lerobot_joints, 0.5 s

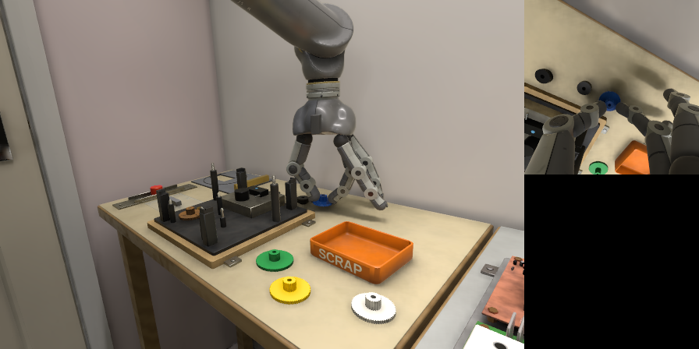R joints -4 41 -27 83 0 72 32, 667 -149 838, -1 1 -100, 20 -98 -1, 15, tips 0 -21 175, 30 95 176, 0 17 179, -30 103 173. Torso joints 625. Camera 138 -383 1028, 79 56 -25, 57 -82 -7
{"j1.pos": -3.9, "j2.pos": 41.3, "j3.pos": -26.8, "j4.pos": 83.2, "j5.pos": 0.3, "j6.pos": 71.5, "j7.pos": 31.7, "grip.pos": 10, "thumb_x.pos": 0.0, "thumb_y.pos": -20.8, "thumb_z.pos": 175.4, "index_x.pos": 30.3, "index_y.pos": 95.1, "index_z.pos": 176.1, "middle_x.pos": 0.0, "middle_y.pos": 17.4, "middle_z.pos": 178.5, "ring_x.pos": -30.3, "ring_y.pos": 103.1, "ring_z.pos": 173.3, "t1.pos": 624.5}

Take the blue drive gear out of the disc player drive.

{"j1.pos": -4.1, "j2.pos": 41.8, "j3.pos": -26.6, "j4.pos": 84.4, "j5.pos": 1.5, "j6.pos": 69.0, "j7.pos": 32.4, "grip.pos": 0, "thumb_x.pos": 0.0, "thumb_y.pos": -8.0, "thumb_z.pos": 170.6, "index_x.pos": 30.3, "index_y.pos": 95.1, "index_z.pos": 176.0, "middle_x.pos": 0.0, "middle_y.pos": -3.1, "middle_z.pos": 169.4, "ring_x.pos": -30.3, "ring_y.pos": 108.1, "ring_z.pos": 169.9, "t1.pos": 624.5}
